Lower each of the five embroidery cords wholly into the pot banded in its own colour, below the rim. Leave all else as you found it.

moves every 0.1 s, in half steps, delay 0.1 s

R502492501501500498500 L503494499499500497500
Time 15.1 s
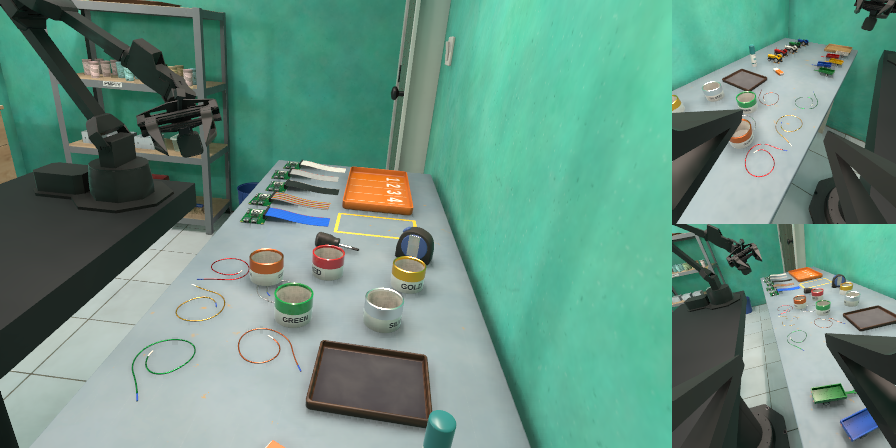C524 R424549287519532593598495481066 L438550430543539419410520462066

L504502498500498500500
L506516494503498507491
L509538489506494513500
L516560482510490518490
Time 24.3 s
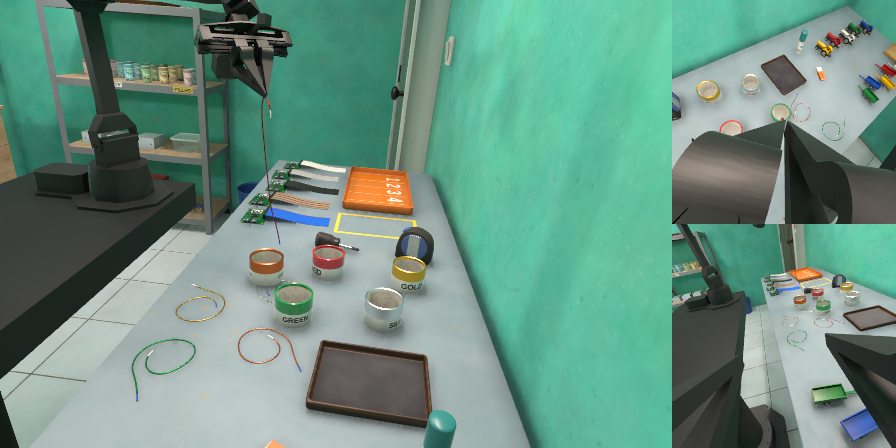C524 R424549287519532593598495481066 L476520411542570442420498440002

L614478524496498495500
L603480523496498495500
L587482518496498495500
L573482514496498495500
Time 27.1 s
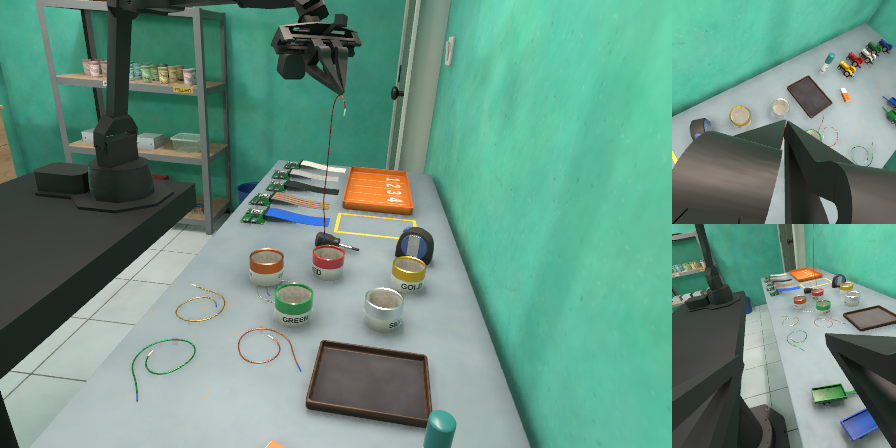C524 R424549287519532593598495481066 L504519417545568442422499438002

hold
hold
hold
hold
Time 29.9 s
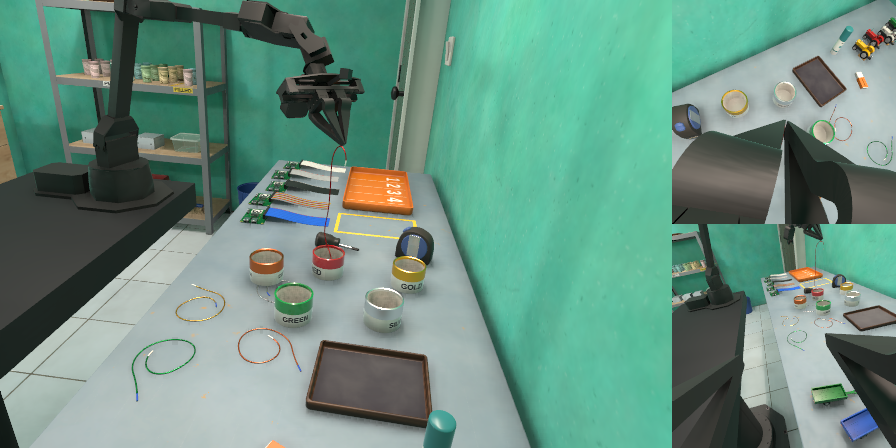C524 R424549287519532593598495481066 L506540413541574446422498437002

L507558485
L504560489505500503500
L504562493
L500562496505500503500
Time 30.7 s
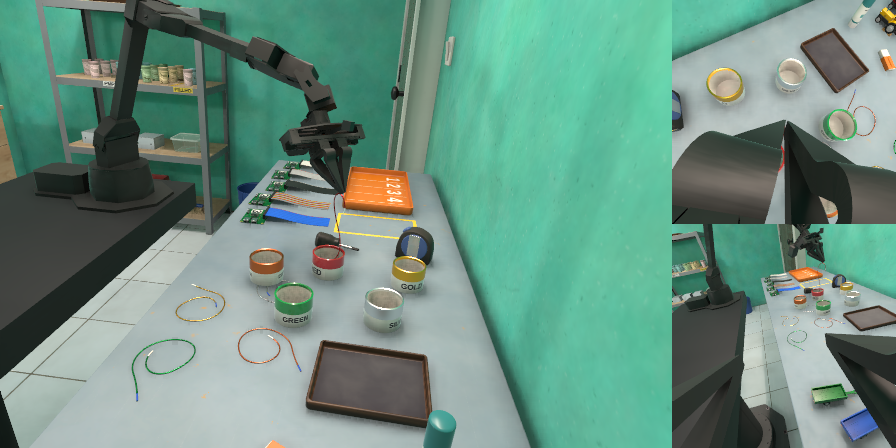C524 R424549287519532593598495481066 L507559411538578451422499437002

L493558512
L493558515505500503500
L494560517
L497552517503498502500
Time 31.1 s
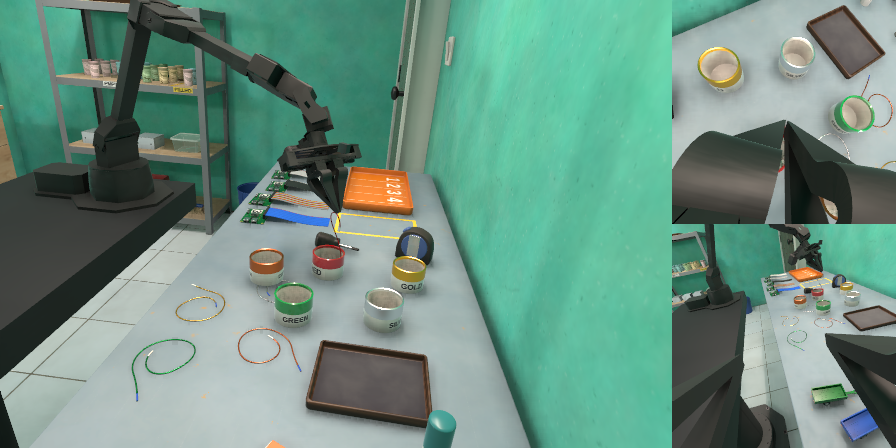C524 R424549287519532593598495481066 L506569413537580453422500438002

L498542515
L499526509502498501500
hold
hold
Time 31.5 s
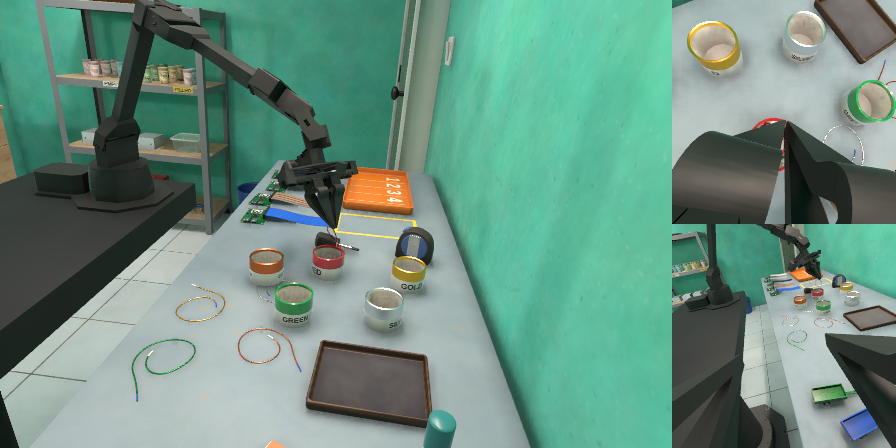C524 R424549287519532593598495481066 L505577415536582455422500437002

hold
hold
L500502504
L494510506501498498500
L490522505503498499500
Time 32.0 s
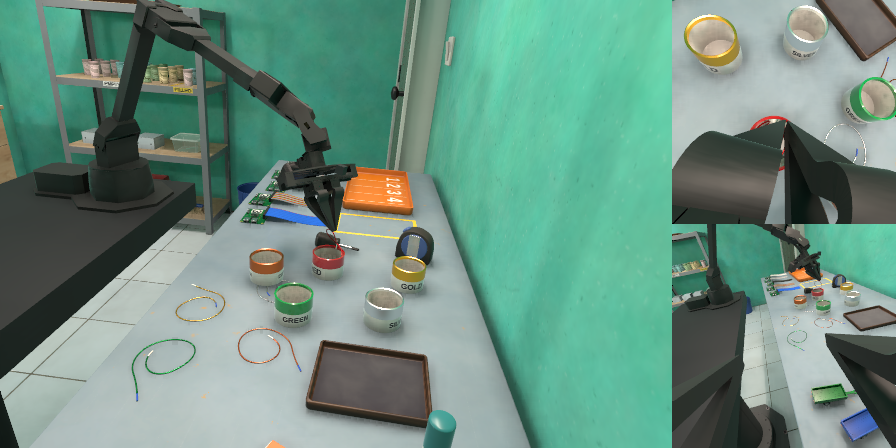C524 R424549287519532593598495481066 L505578415535582455422499437002

L488530504
L490536501504500500500
L493540500
L499540502502500501500
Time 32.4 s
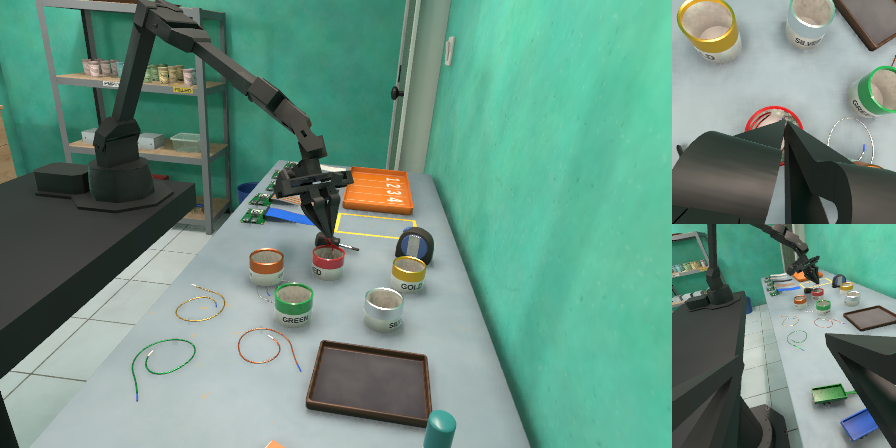C524 R424549287519532593598495481066 L503583416535583457423500437002

L502538504502500501500
L505532503
L509524505
L509514505
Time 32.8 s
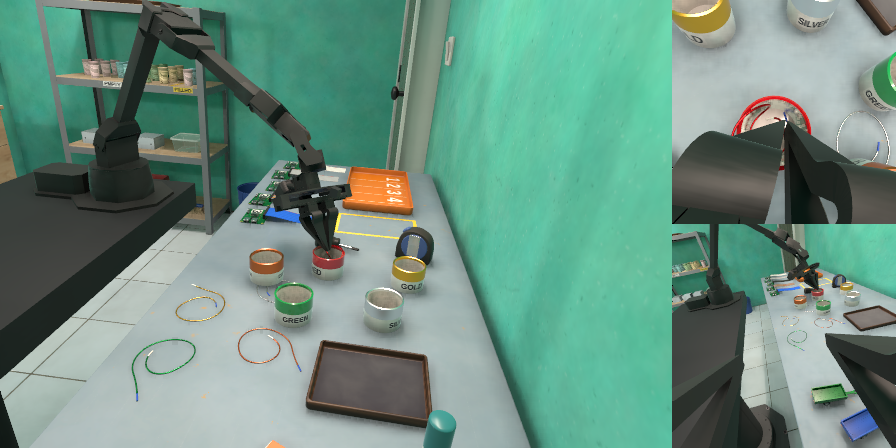C524 R424549287519532593598495481066 L503589416534584458422500437002

hold
hold
hold
L507470497497498493500
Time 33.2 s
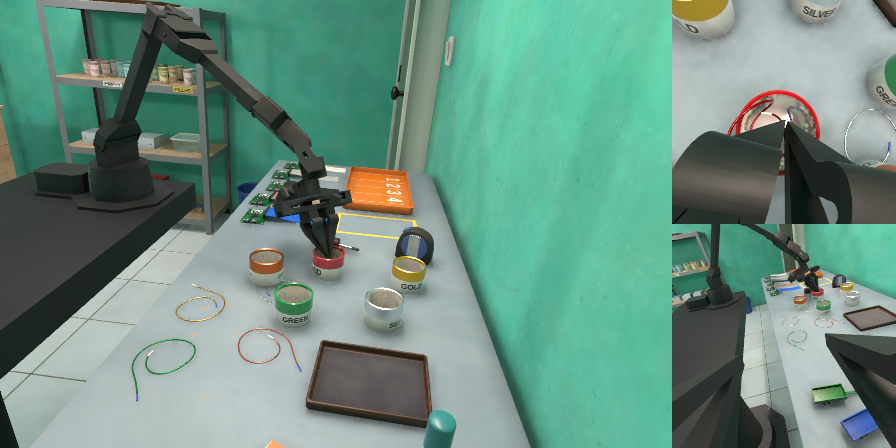C524 R424549287519532593598495481066 L503592417533585459422500437002

L509446494496498491500
L508420486495500490500
L509396477496500488500
L509394470496502488500
L508412467499502490500
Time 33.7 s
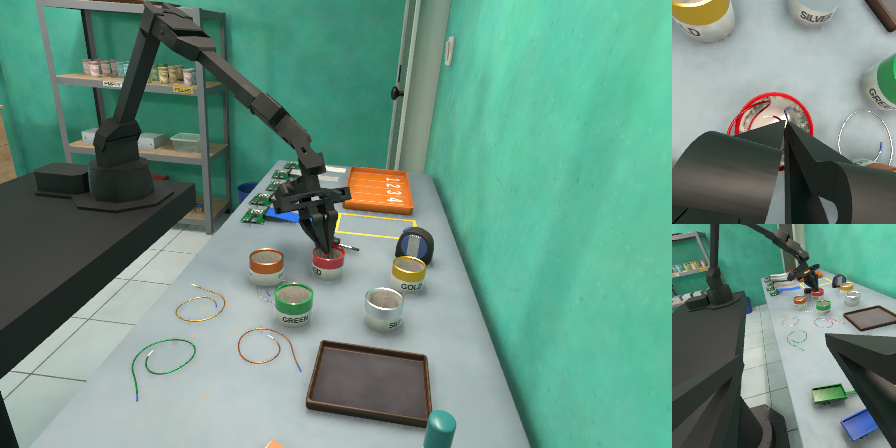C524 R424549287519532593598495481066 L503588416533585459423499436002

L506454475501502494500
L506488483504502498500
L508504491503502499500
L510518499504500500500
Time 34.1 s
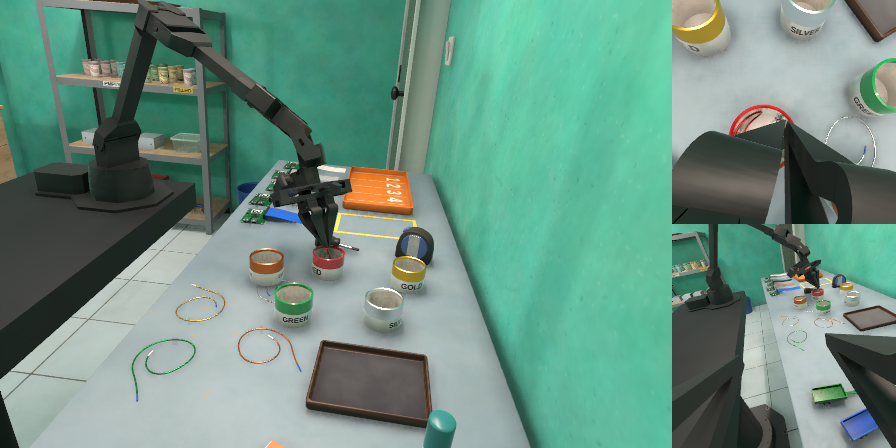C524 R424549287519532593598495481066 L502585413533586460423501437002

L510526506503500502500
L514522511
L520514514
L522508518
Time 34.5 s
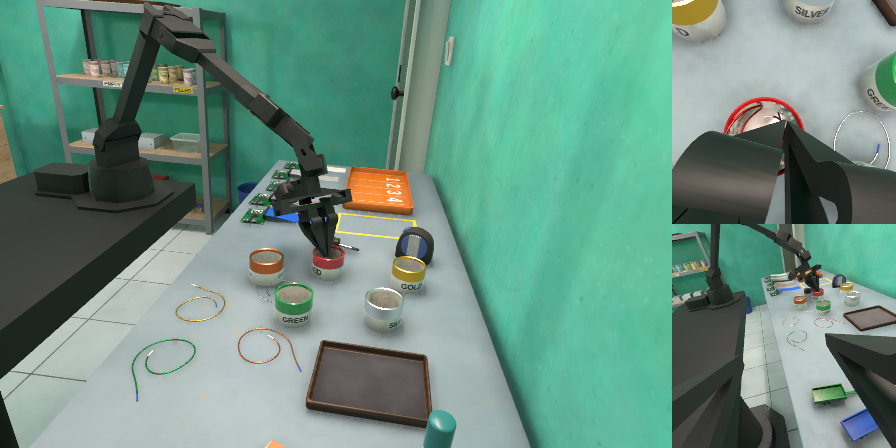C524 R424549287519532593598495481066 L502591414530587462422500437002

hold
L516492508
L515488502
hold
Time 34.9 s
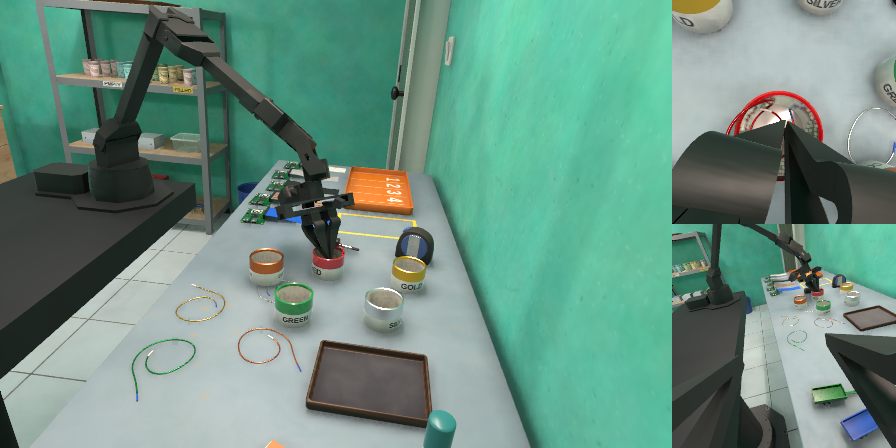C524 R424549287519532593598495481066 L504593416530587462422500437002

L513484498499498495500
L513470498495498492500
L512456496491496488500
L508440495485492482500
L501426494479488476500
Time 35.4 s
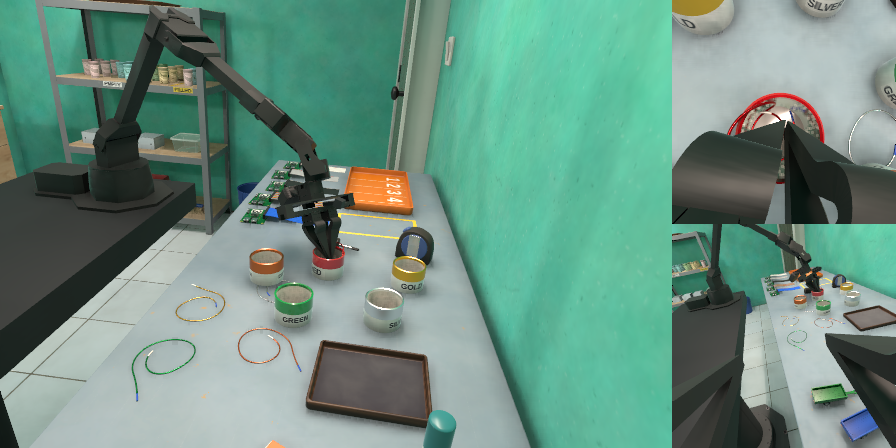C524 R424549287519532593598495481066 L504593416531587461423500437002

L498414492474484470500
L495418490470482468500
L493436489472482469500
L492458493478480475500
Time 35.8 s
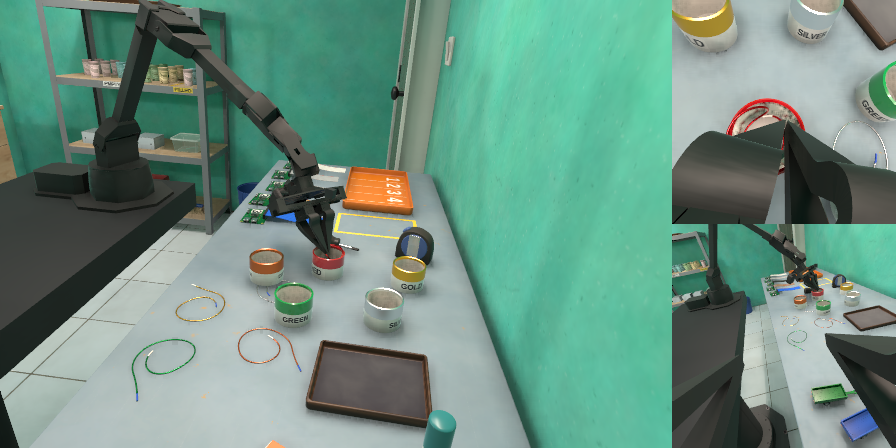C524 R424549287519532593598495481066 L502588415543578454427500432002

L497482498484482484500
L500498500489484491500
L503496499
hold
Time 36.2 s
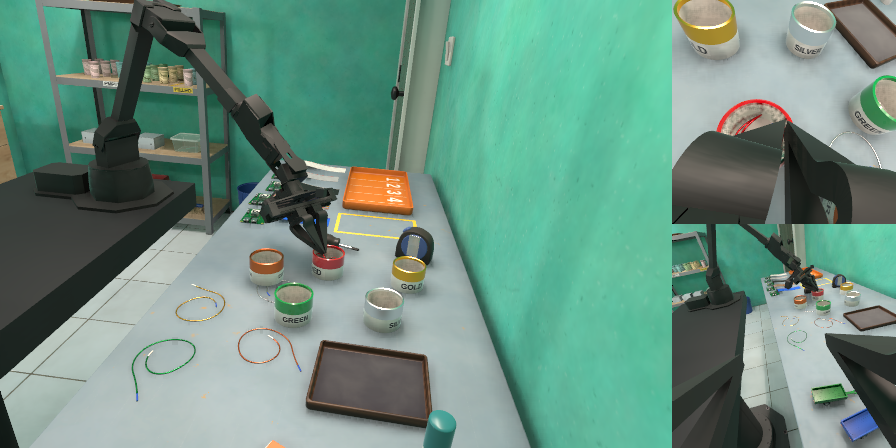C524 R424549287519532593598495481066 L501589415552571453432500427001

hold
hold
hold
hold
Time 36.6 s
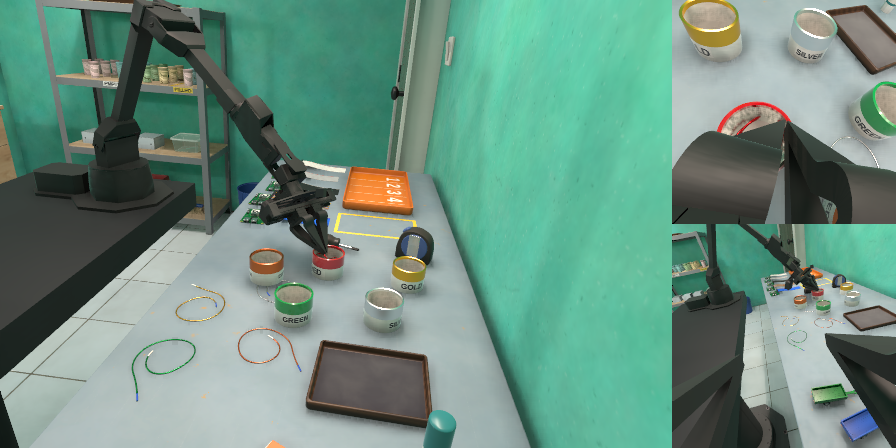C524 R424549287519532593598495481066 L501589415553570453434499425001

L503500499502500501500
L506504501503502502500
L513506501504504505500
L522502502505508503500
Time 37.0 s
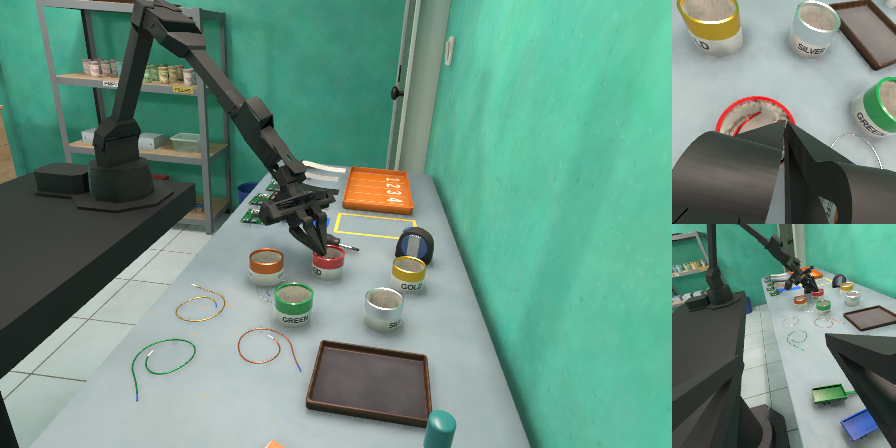C524 R424549287519532593598495481066 L501591415551572453434499425001

L527500502507510504500
L525502506509510505500
L521500503507508504500
L517498503506506501500
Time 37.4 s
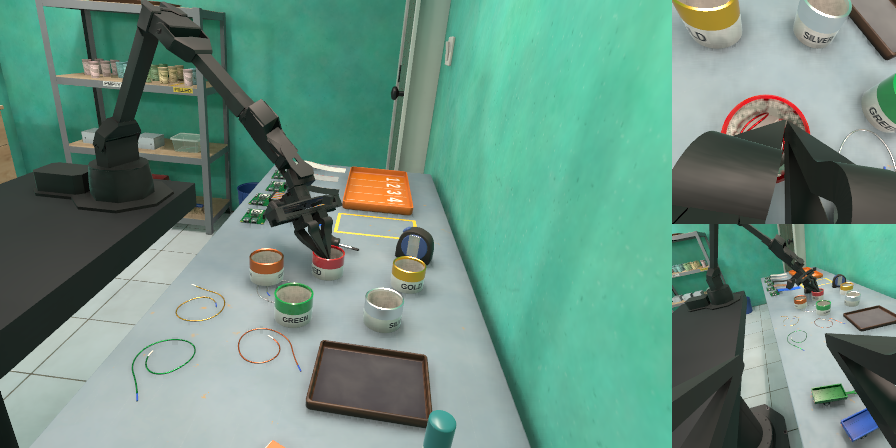C524 R424549287519532593598495481066 L503593416546576454431499428001

L515494502504504500500
hold
hold
hold
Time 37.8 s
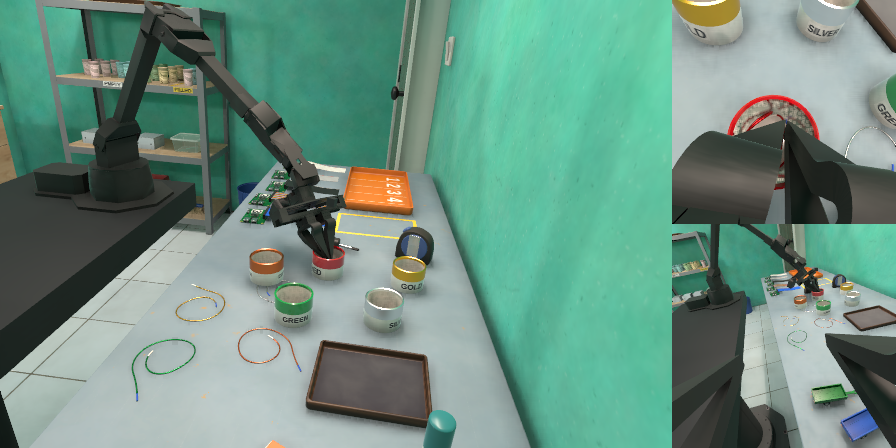C524 R424549287519532593598495481066 L504593416544578455429499429002

hold
hold
L509490501499500497509
hold
hold
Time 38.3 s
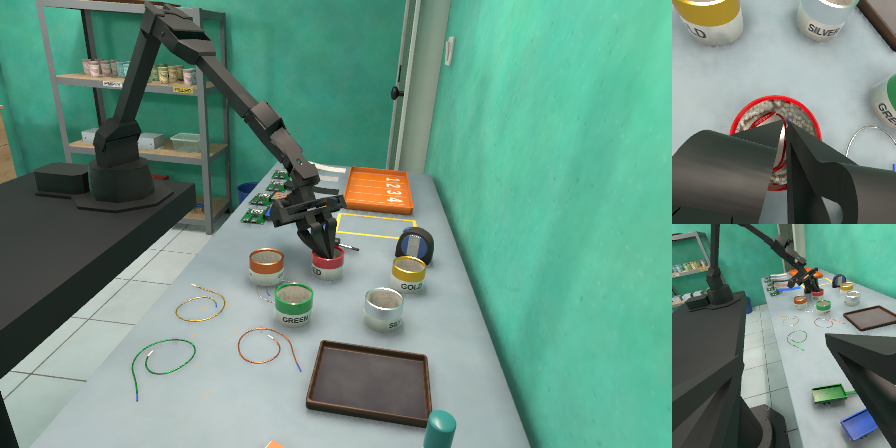C524 R424549287519532593598495481066 L504594416544578455429500430011

hold
hold
hold
hold
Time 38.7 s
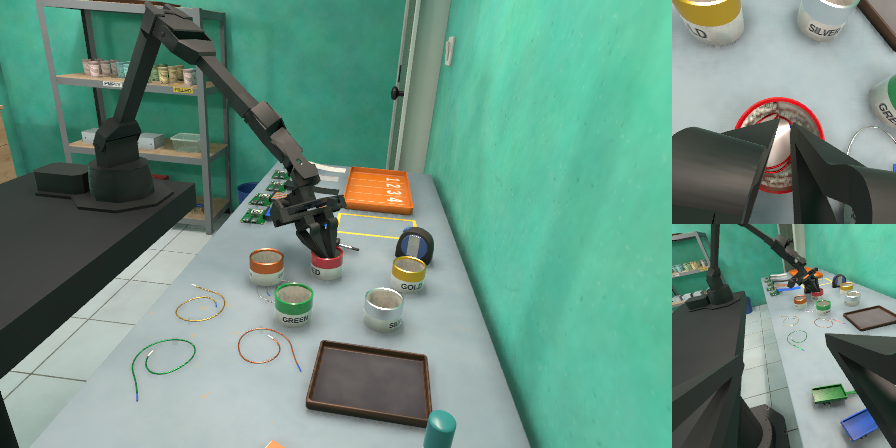C524 R424549287519532593598495481066 L504594416544578455429500430010

hold
hold
L508468498498504496500
L510444499497508493500
L509414496496518491500
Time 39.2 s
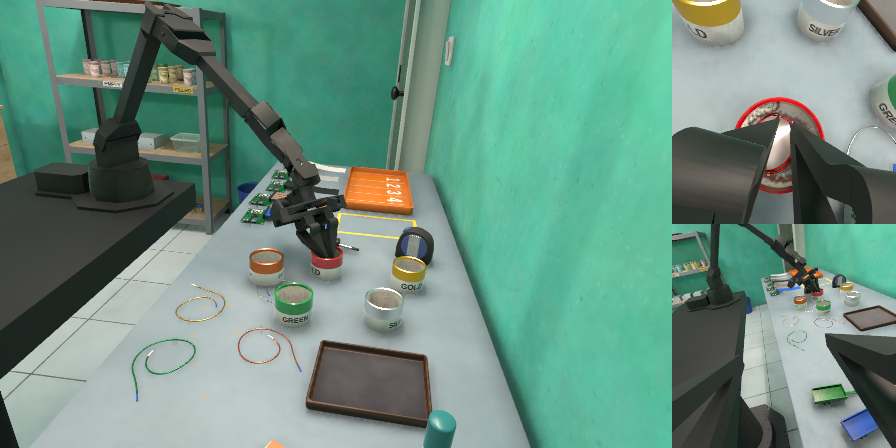C524 R424549287519532593598495481066 L504594416544578455429500430010

L510390495497526489512
L507392485498536487500
L498416476499542490500
L492448467501548494500
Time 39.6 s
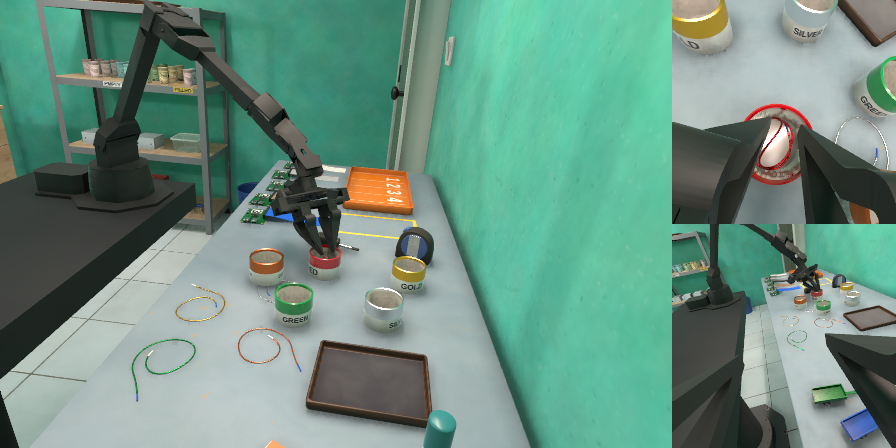C524 R424549287519532593598495481066 L503588416537579451421499439022

L490470459500550496500
L488488453502550497500
L486504450504550498500
L484508446504550498500
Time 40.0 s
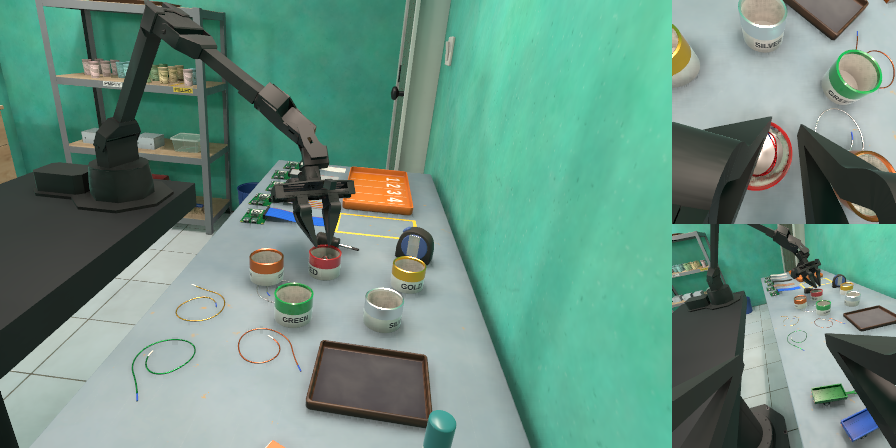C524 R424549287519532593598495481066 L500584411524579444408501461022

L484510446504552498500
L482514445502552497500
L480516444502550497500
L479520445502546497500
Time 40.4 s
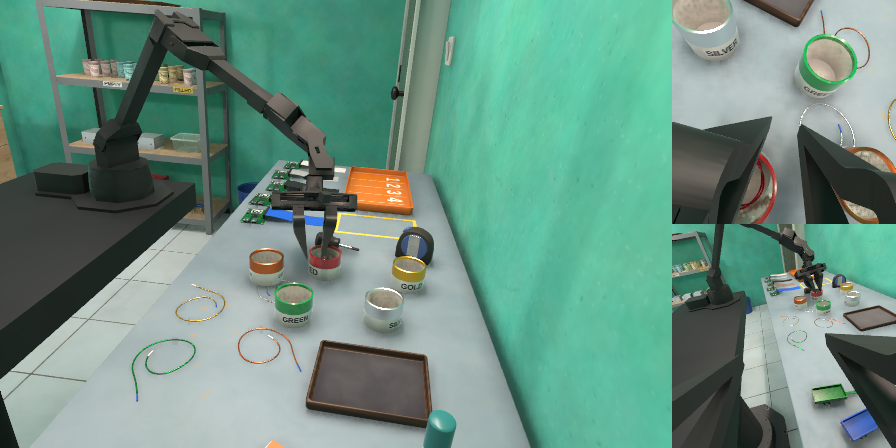C524 R424549287519532593598495481066 L497588404509581442401501487022

L479520450502540497500
L484516460499532497500
L491510469499522497500
hold
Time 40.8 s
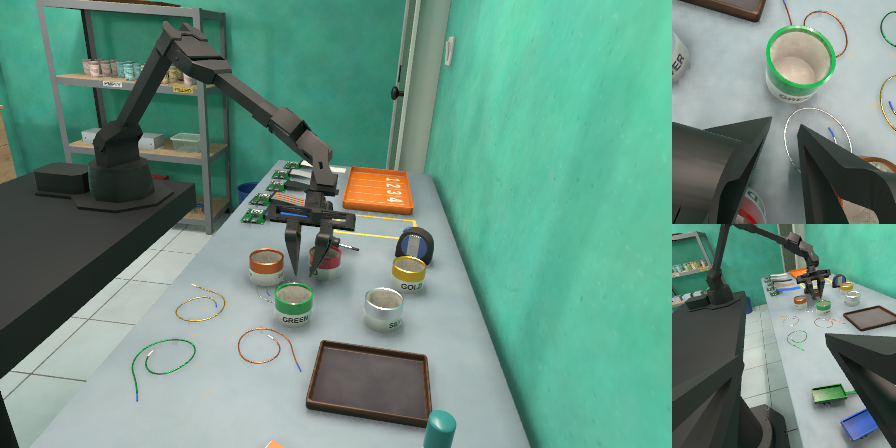C524 R424549287519532593598495481066 L493593397496582443400501509022

hold
L503488490498504496500
hold
hold
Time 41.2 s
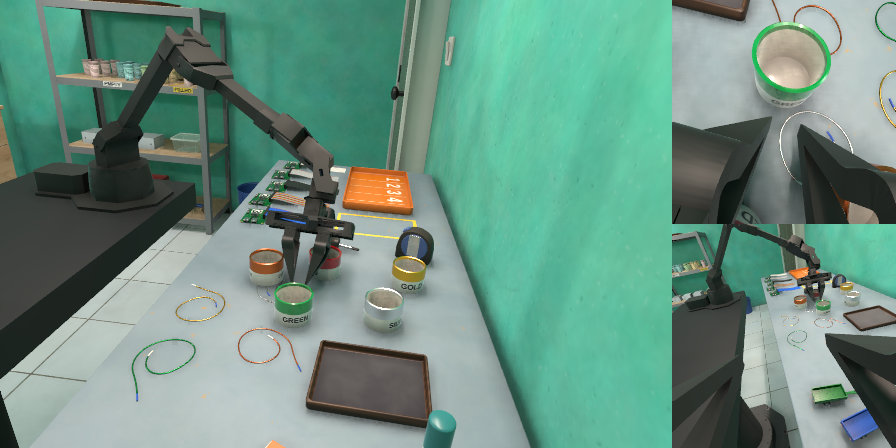C524 R424549287519532593598495481066 L492595395493582443401501514022

L503498490499502497497
L503508488499502497496
L503516488
L506514487499502497497
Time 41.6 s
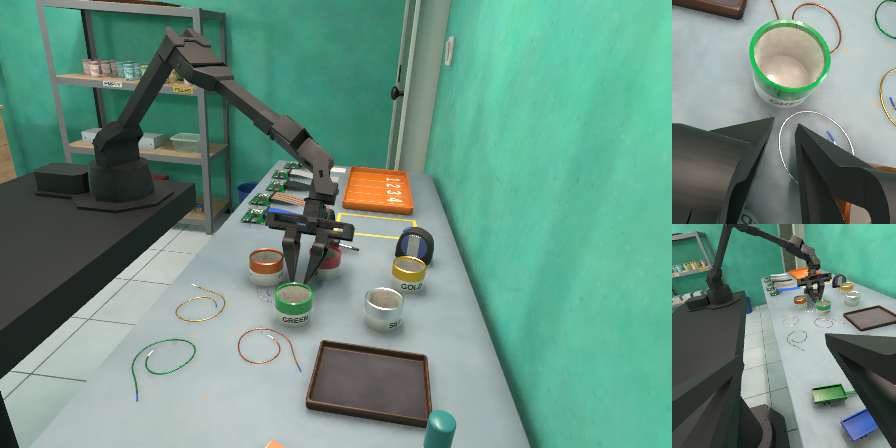C524 R424549287519532593598495481066 L492596395492582443401501515018

L506512490
L506508490498500496497
L507508492
L506506494498500496497
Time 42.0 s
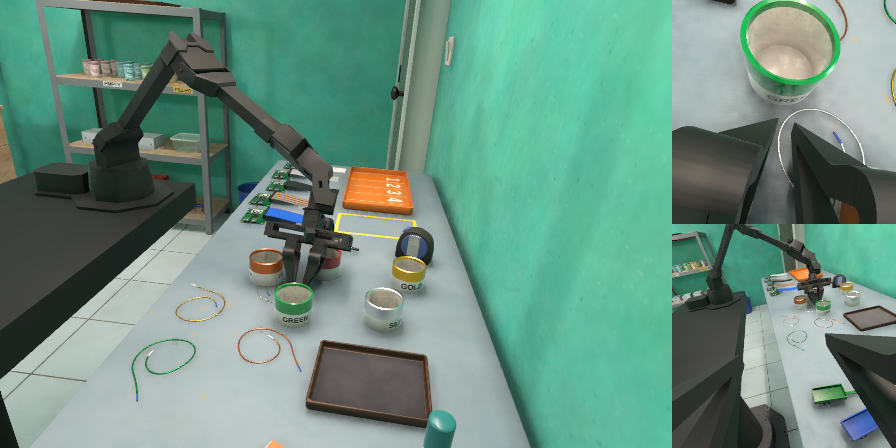C524 R424549287519532593598495481066 L491600394491582444401500516012

L503496495498500496500
L504482498
L504478498
L504478498498498496497
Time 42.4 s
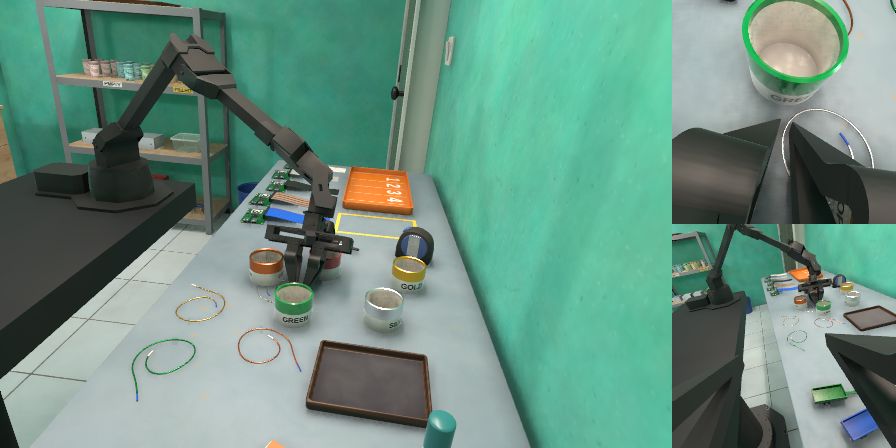C524 R424549287519532593598495481066 L492601394492582444401501516009

hold
hold
hold
L502458504
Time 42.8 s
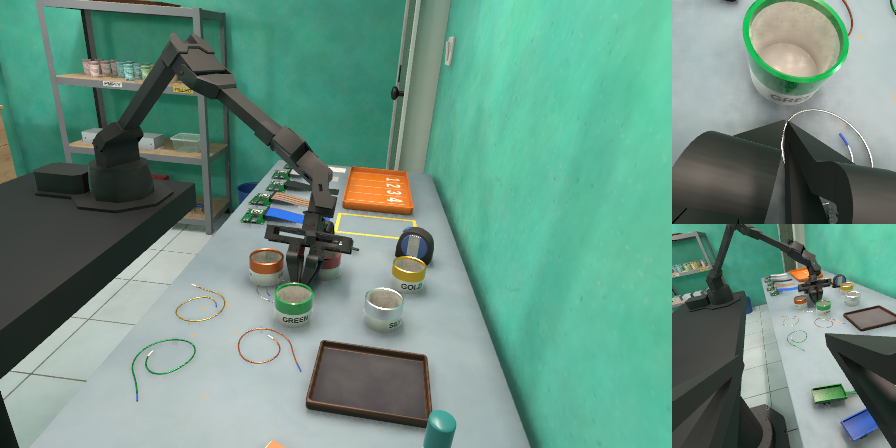C524 R424549287519532593598495481066 L492601394492582443401501515002

L503440511497500493500
L498416522
L496394530
L497376533495498490500
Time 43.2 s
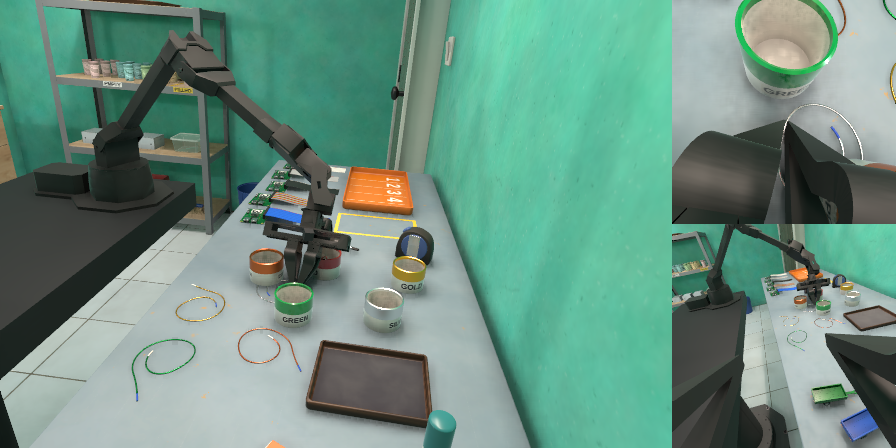C524 R424549287519532593598495481066 L490599396491582444401500515002

L495374532
L491376527494498491500
L488380521492498493500
L483384509491496492500
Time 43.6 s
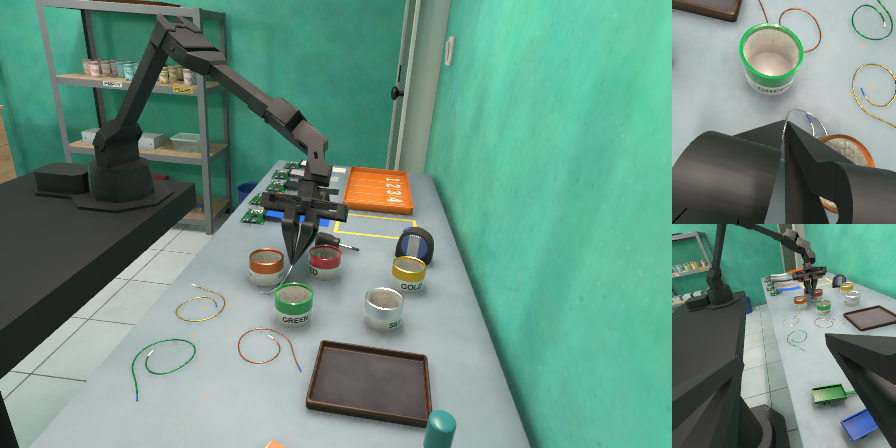C524 R424549287519532593598495481066 L488587401492582443401500515002

L479386497491496492500
L472392485488494493500
L465396477487494494500
L460398474485494493500
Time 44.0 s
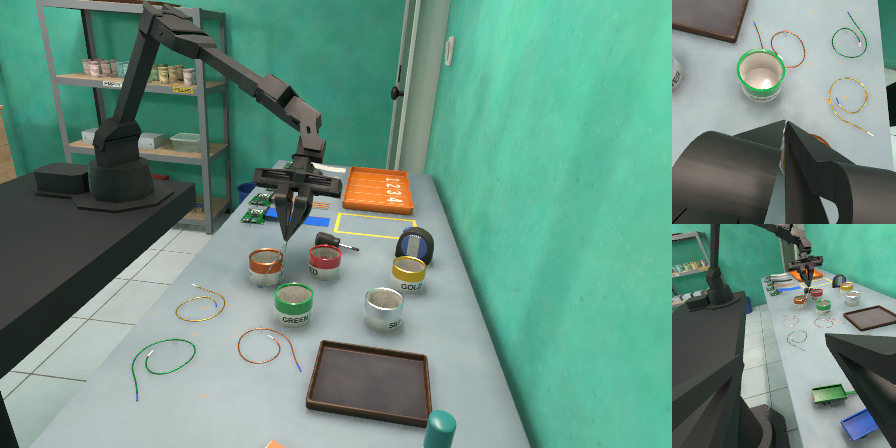C524 R424549287519532593598495481066 L485577401493580441401500512002

L459396475485492493500
L459392480485490493500
L463386484485488493500
L471378487484484492500
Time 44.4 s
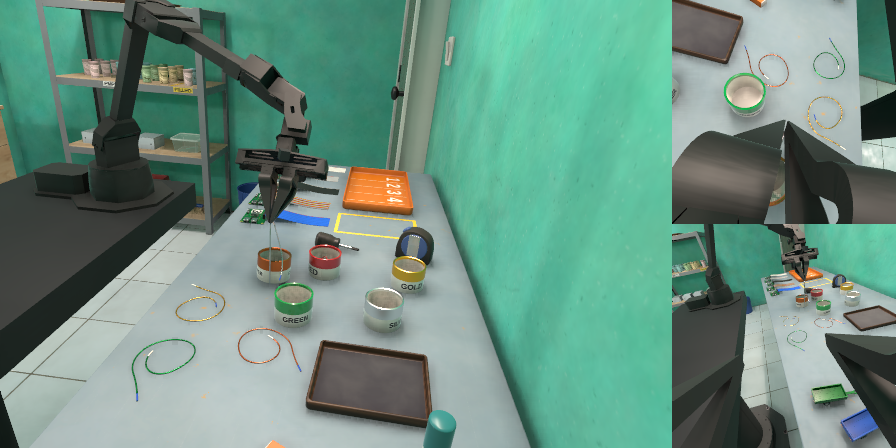C524 R424549287519532593598495481066 L479568398494577437400499508002

L482370491485482491500
L495362492485482491500
L507364492485484491500
L526388488486484492500
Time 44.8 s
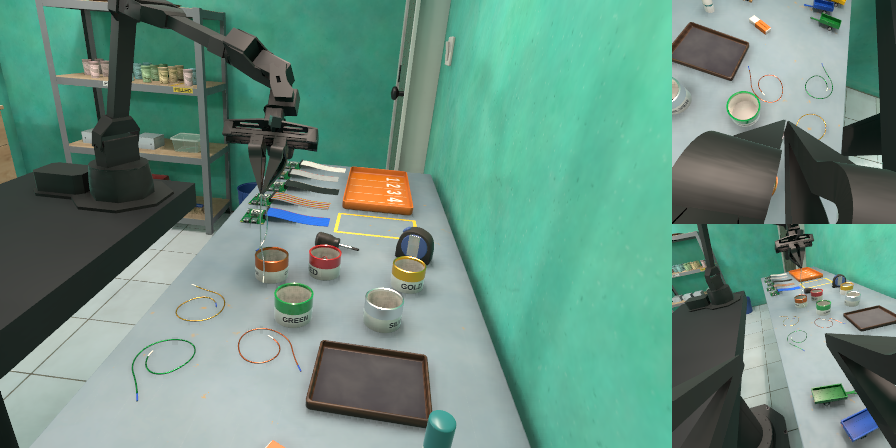C524 R424549287519532593598495481066 L476555397500574433400499499002

L544416485491484492500
L564440483490478494500
L580462480490474497500
L597478474489470498500
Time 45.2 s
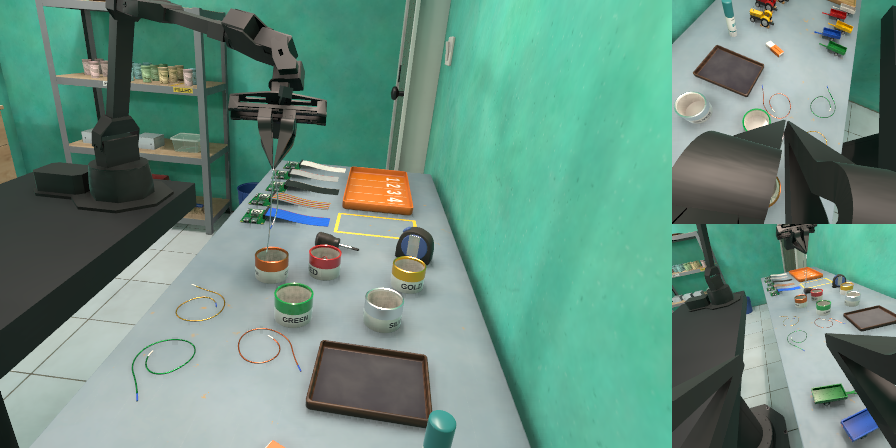C524 R424549287519532593598495481066 L482544395507571430401500489002

L612478469490466497500
L619470465491466495500
L623466462490466494500
L621464461490468494500
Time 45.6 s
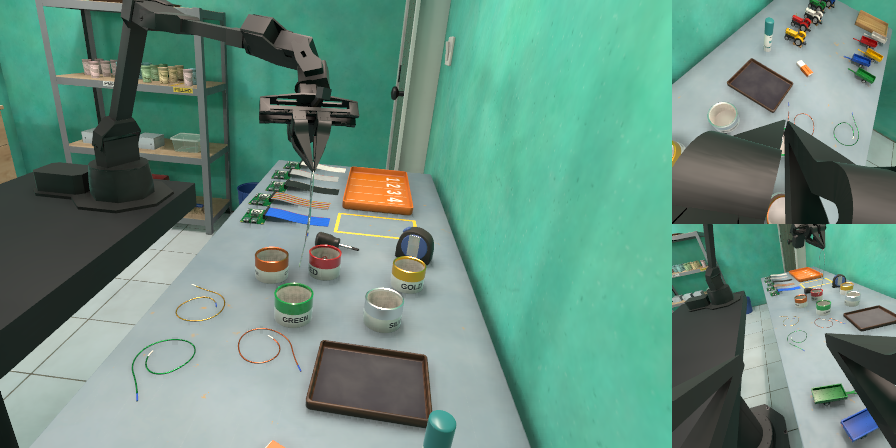C524 R424549287519532593598495481066 L498543391519568430404498472002

L617466461491470492500
L605470465491474492500
L594472468491478492500
L578474475492482493500
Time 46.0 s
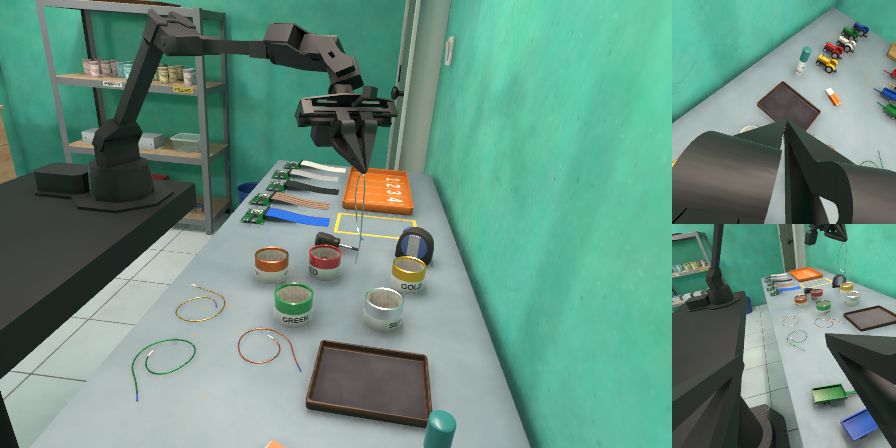C524 R424549287519532593598495481066 L515541386531565431410498457002

L565476478494484494500
L545476483
L529478487497492493500
L515478490
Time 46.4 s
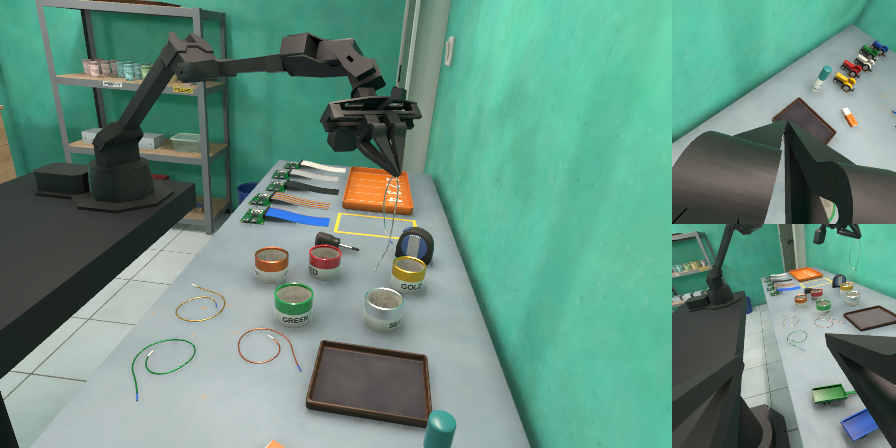C524 R424549287519532593598495481066 L525540383538563433414498449002

hold
hold
hold
hold
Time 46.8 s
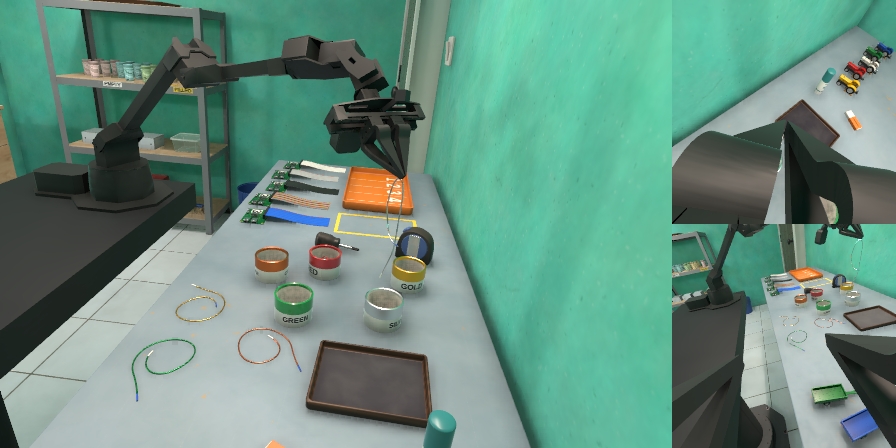C524 R424549287519532593598495481066 L526541383539563433414498448002

hold
hold
hold
hold
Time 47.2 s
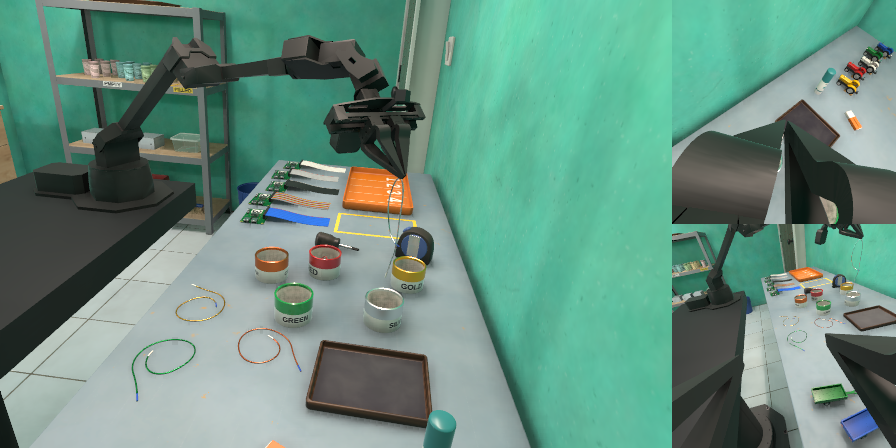C524 R424549287519532593598495481066 L526541383539563433414498448002

hold
hold
hold
hold
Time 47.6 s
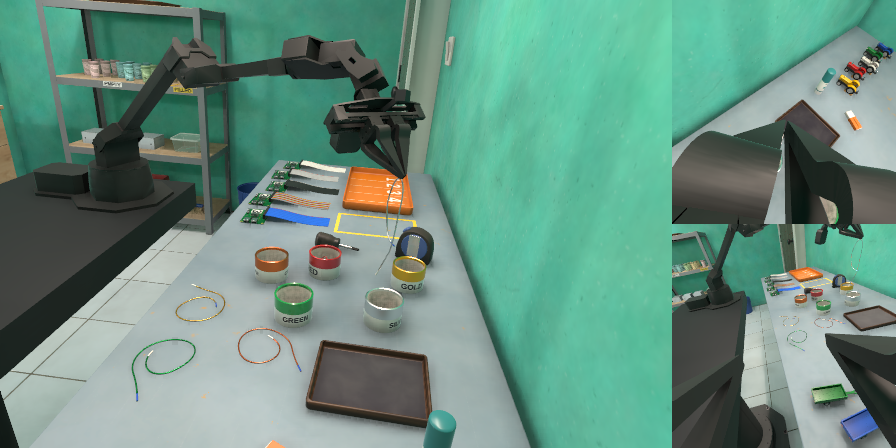C524 R424549287519532593598495481066 L526541383539563433414498448002

L502476497
hold
hold
hold
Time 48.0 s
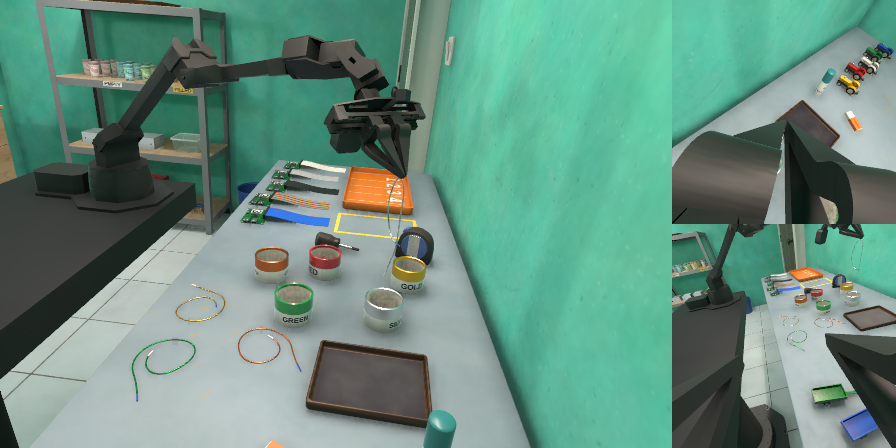C524 R424549287519532593598495481066 L526540383539563433415498448002

hold
hold
hold
hold
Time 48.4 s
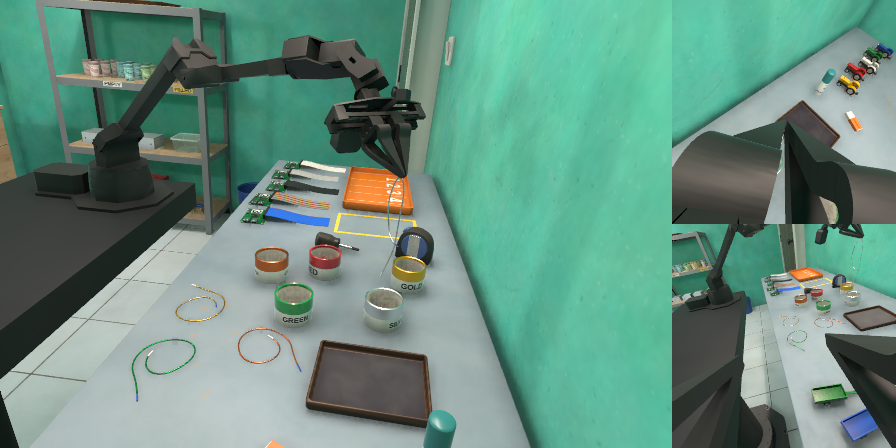C524 R424549287519532593598495481066 L526540383539563433415498448002

hold
hold
hold
hold
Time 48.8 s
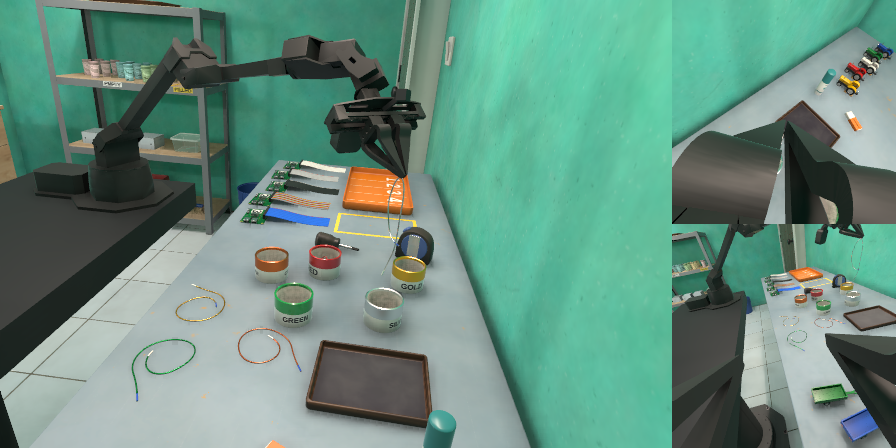C524 R424549287519532593598495481066 L526540383539563433415498448002

hold
hold
hold
hold
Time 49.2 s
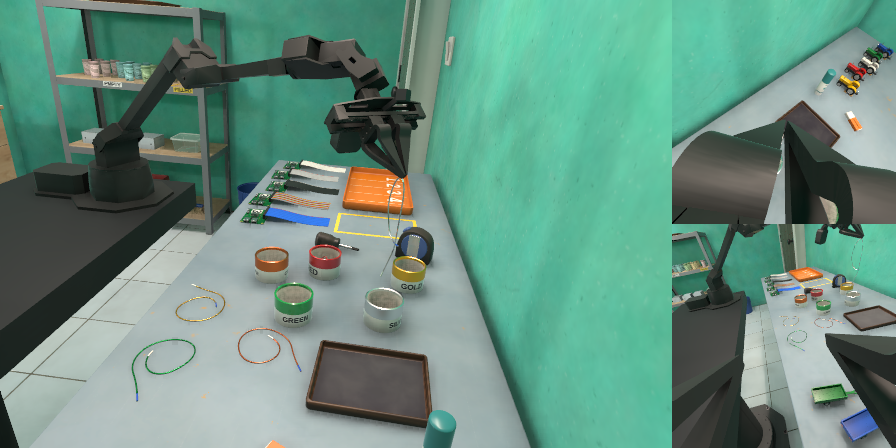C524 R424549287519532593598495481066 L526540383539563433415498448002

hold
hold
hold
hold
hold
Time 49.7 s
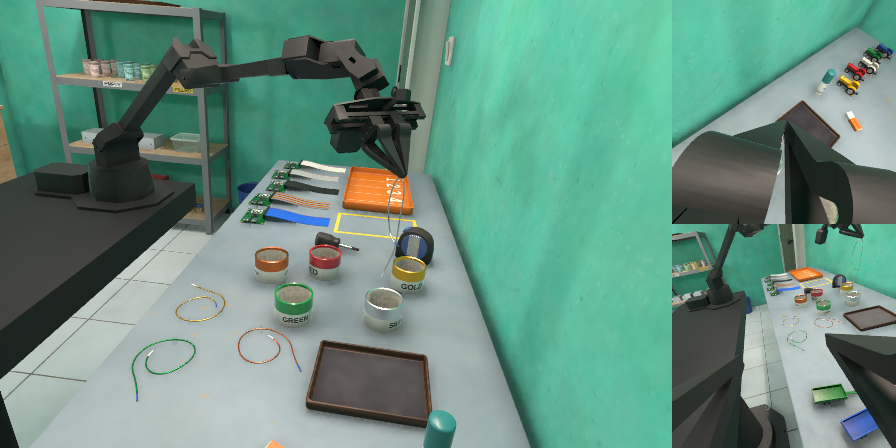C524 R424549287519532593598495481066 L526540383539563433415498448002

hold
hold
hold
hold
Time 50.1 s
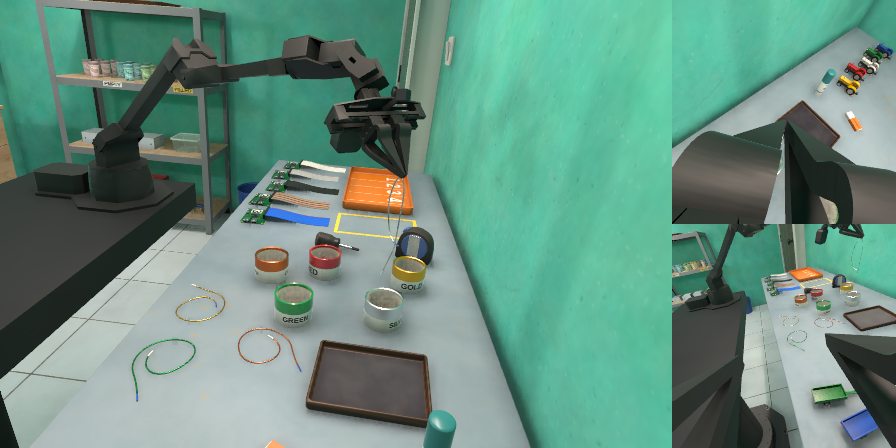C524 R424549287519532593598495481066 L526540383540563433415498448002

hold
hold
hold
L501488494497500498500
L504500489
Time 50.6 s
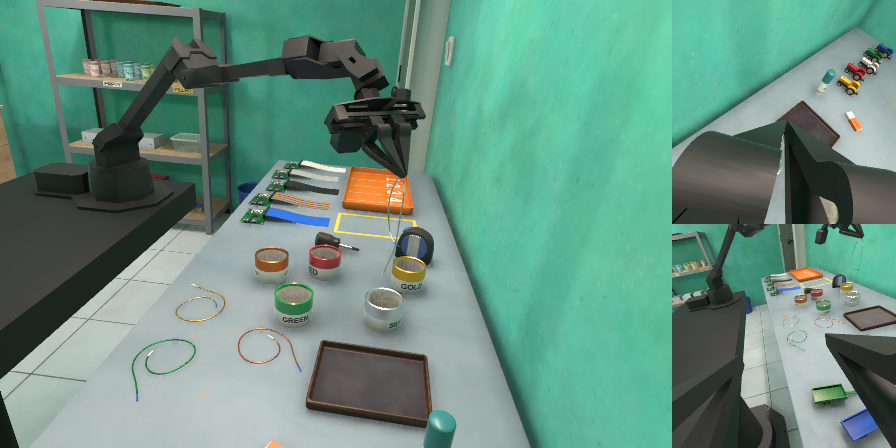C524 R424549287519532593598495481066 L526540383540563433415498448002

L509524485498500499500
L511542481500500500500
L509556485
L503562490503502499500
